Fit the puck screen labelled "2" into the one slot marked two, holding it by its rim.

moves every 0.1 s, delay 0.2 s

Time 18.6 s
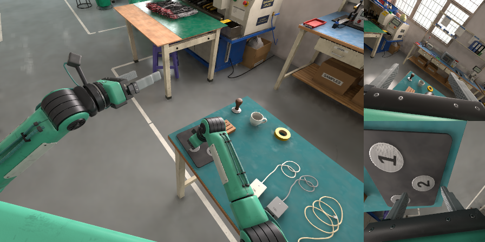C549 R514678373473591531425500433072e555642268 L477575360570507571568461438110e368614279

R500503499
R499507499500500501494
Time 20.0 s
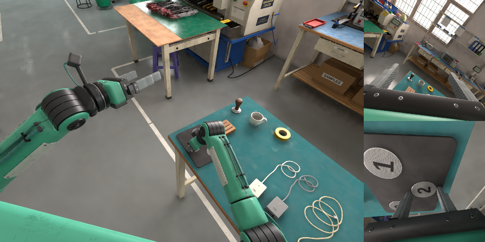C549 R514683374473591531425500433054e554642267 L477575361570507571568461438110e368614279

hold
hold
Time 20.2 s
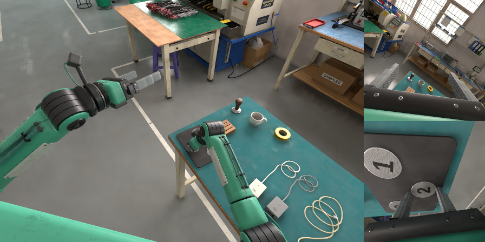C549 R514683373473591531425500433052e554642267 L477575361570507571568461438110e368614279

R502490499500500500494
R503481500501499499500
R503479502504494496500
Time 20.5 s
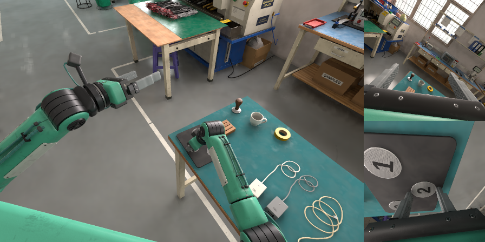C549 R514682373473591531425500433052e555642267 L477575360570507571568461438110e368614279

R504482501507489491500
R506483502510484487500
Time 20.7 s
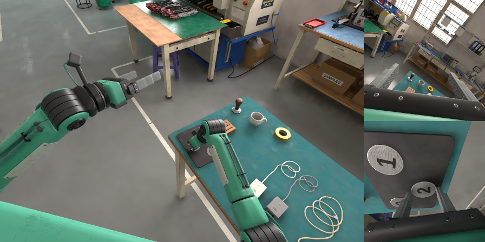C549 R514678374473591532427502432052e556642268 L477575360570507571568461438110e368614279

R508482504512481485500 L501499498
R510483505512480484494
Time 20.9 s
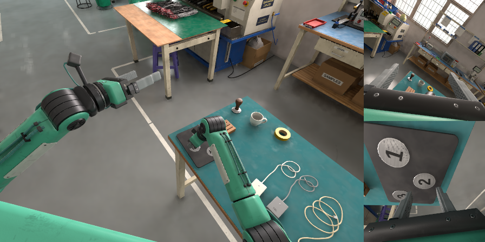C549 R515674374479591536437516424047e559642268 L477575360570507571568461438110e368614279

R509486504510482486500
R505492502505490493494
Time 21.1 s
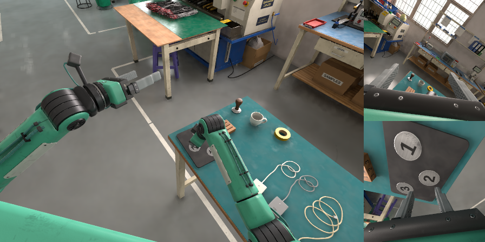C549 R517670376484590542452530417041e564641270 L477575360570507571568461438110e368614279

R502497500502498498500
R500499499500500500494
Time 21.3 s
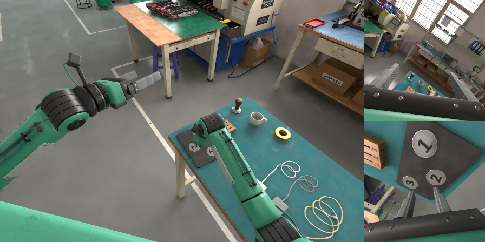C549 R518668376486589544462536415035e566641270 L477575360570507571568461438110e368614279

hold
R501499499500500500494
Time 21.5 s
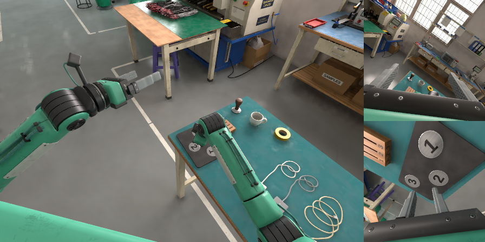C549 R518668376487588545462537415029e566641270 L477575360570507571568461438110e368614279

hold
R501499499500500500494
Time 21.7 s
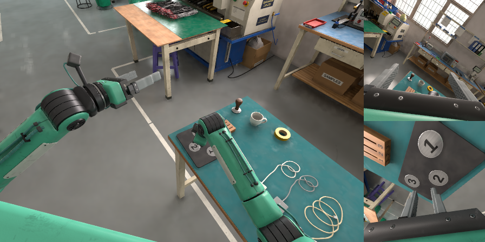C549 R518668376486589544462537415023e566641270 L477575360570507571568461438110e368614279

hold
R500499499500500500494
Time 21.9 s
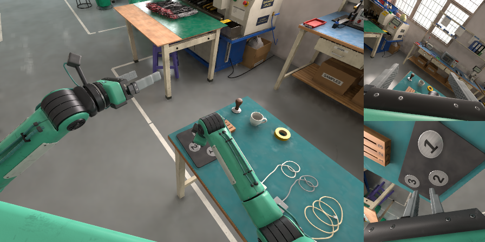C549 R518668376486589544462537415017e566641270 L477575360570507571568461438110e368614279

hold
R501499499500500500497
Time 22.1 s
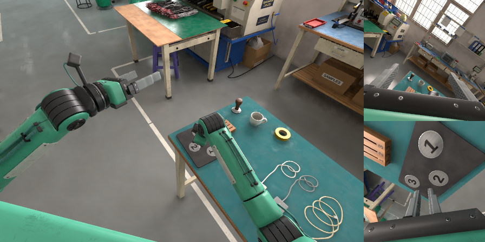C549 R518668376487589544462537415011e566641270 L477575360570507571568461438110e368614279

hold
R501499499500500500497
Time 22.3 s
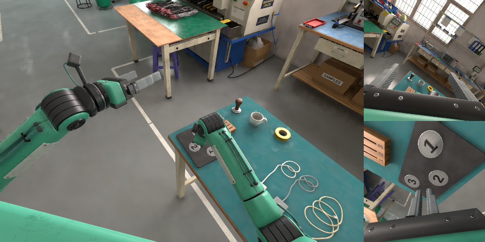C549 R518668376487589544462537415006e566640270 L477575360570507571568461438110e368614279

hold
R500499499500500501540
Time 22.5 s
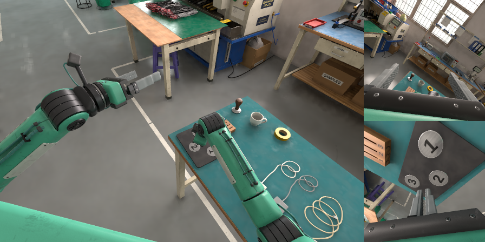C549 R518668376487589544462536415000e566640271 L477575360570507571568461438110e368614279

R500499498498504503540
R499500498495509507540
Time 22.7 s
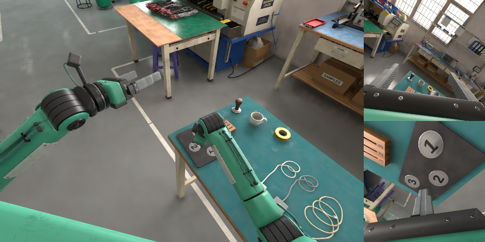C549 R518668376486589544462536415000e566640271 L477575360570507571568461438110e368614279

R495504496492514512540
R492510494490518515532
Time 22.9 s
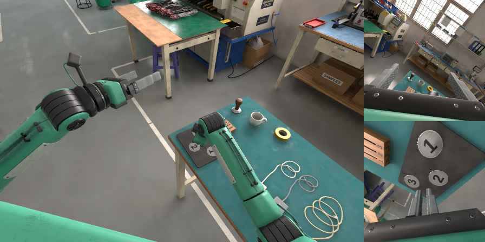C549 R518668376486589542457533416032e564640271 L477575360570507571568461438110e368614279

R492513494489518514500
R493513494490516513500
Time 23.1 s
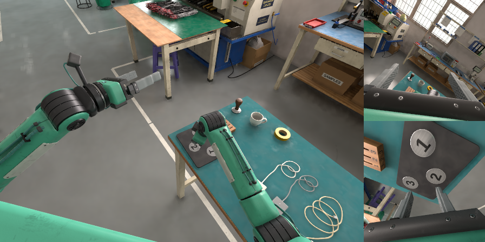C549 R517670376481590538445522420070e560641270 L477575360570507571568461438110e368614279

R495511495493512510500
R498509497496508506500
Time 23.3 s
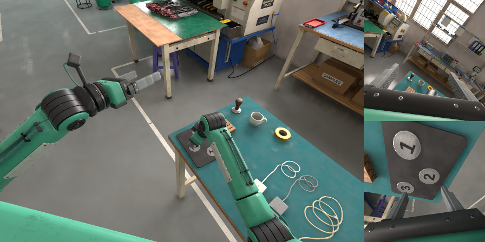C549 R515673375476591533433510427072e557641269 L477575360570507571568461438110e368614279

R500505499
R501502499
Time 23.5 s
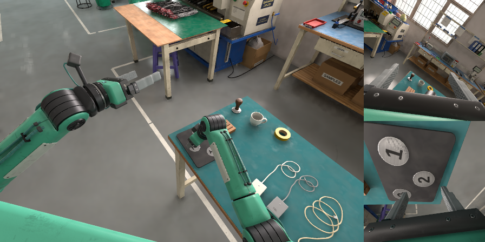C549 R514676374473591531427502432072e555641268 L477575360570507571568461438110e368614279

R501500499500500500500
hold
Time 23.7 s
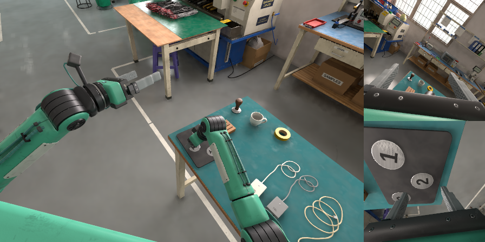C549 R514677374472591531425500433072e555641268 L477575360570507571568461438110e368614279

hold
R501503499
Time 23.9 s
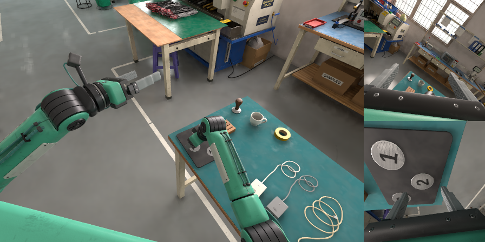C549 R514677374472591531425500433072e555641268 L477575360570507571568461438110e368614279

R502508499500500500494
R502511499
R501510499501500500494
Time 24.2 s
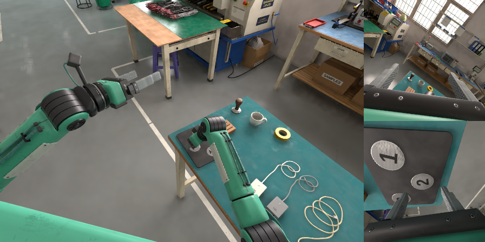C549 R514679374472591531425500433071e555641268 L477575360570507571568461438110e368614279

R500508499
R501506499500500500500
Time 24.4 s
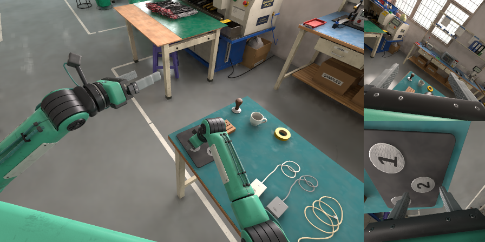C549 R514681374472591531425500433065e555642268 L477575360570507571568461438110e368614279

R501503499
hold
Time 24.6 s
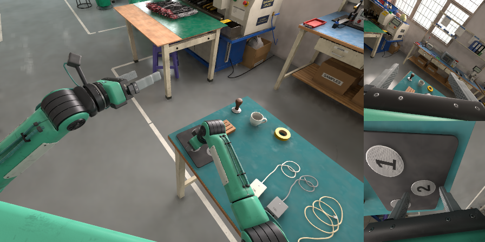C549 R514683374473591531425500433065e555642268 L477575360570507571568461438110e368614279

R501501499500500500494
hold
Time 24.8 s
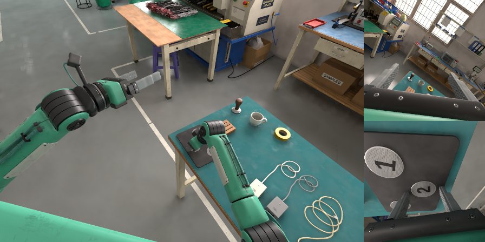C549 R514683374472591531425500433065e555642268 L477575360570507571568461438110e368614279

R501501499500500500494
hold
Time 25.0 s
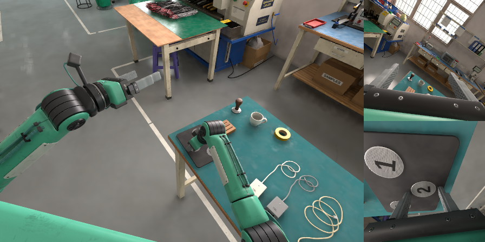C549 R514683374472591531425500433059e555642268 L477575360570507571568461438110e368614279

R501501498500500500494
hold
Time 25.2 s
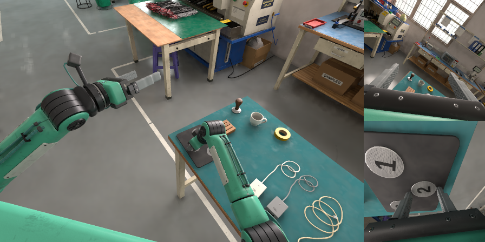C549 R514683374472591531425500433054e555642268 L477575360570507571568461438110e368614279

hold
hold
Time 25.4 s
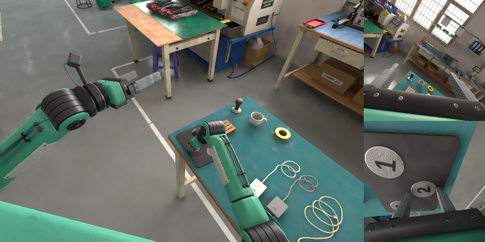C549 R514683374472591531425500433052e555642268 L477575360570507571568461438110e368614279

R501491499500500500494
R502482500500499499500
R503479502504494495500
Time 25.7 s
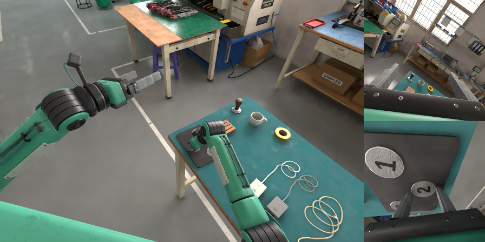C549 R514682374472591531425500433052e555642268 L477575360570507571568461438110e368614279

R504482501507489491500
R506482502510484487500
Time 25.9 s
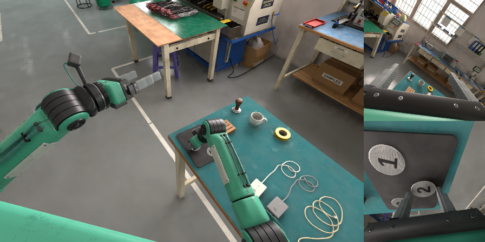C549 R515677374474591532428504431052e556641268 L477575360570507571568461438110e368614279

R508482504512481485500
R510483505513479484500
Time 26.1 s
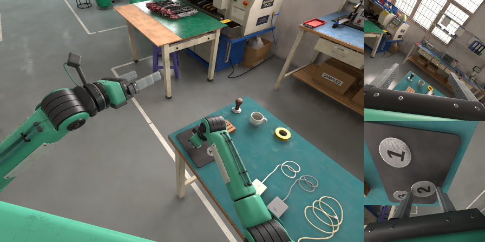C549 R516675375477591535434512426052e560641269 L477575360570507571568461438110e368614279

R511485505513479484500
R512486506512479484500
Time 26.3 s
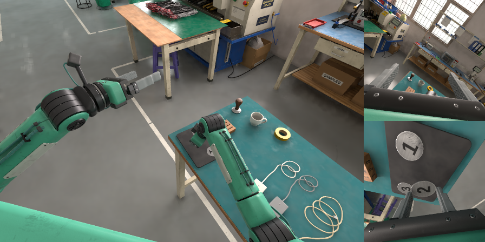C549 R517671376483590540448527419052e564641270 L477575360570507571568461438110e368614279

R513487506512480484500
R515488507513480484500
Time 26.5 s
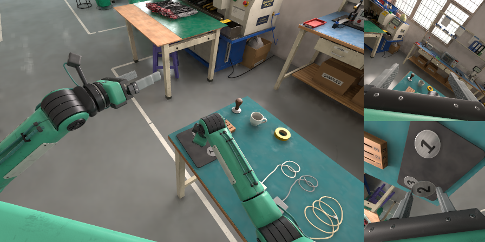C549 R520667378488587548471543415052e570640271 L477575360570507571568461438110e368614279

R516489508513479484500
R517491509512479484500
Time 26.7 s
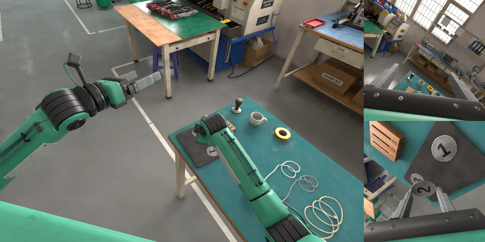C549 R523665379491583554490554416052e576639271 L477575360570507571568461438110e368614279

R518492509513480484500
R519494509513480484500
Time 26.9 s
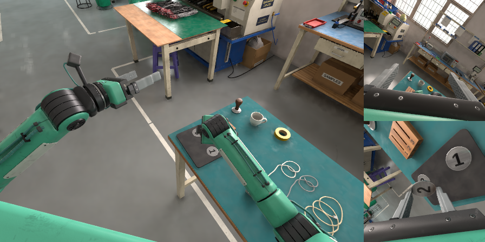C549 R526664381491580559505559420052e583637272 L477575360570507571568461438110e368614279

R519495509513479483500
R519495510513479483500
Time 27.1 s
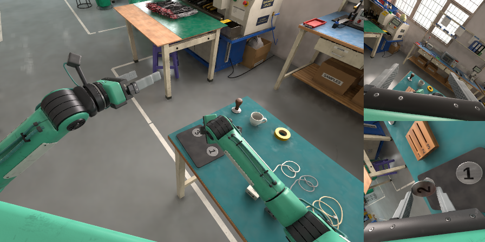C549 R531662383492574567529566431052e589636272 L477575360570507571568461438110e368614279

R519497510513480484500
R520498511513480484500
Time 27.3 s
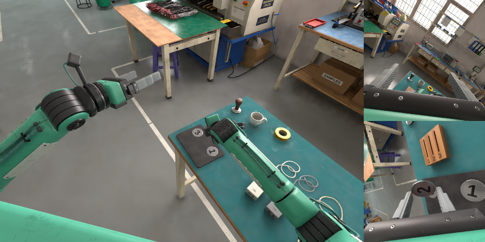C549 R533662385490570571544567440052e596633272 L477575360570507571568461438110e368614279

R520499510512479484500e527485500
R519500510512479484500e526484501
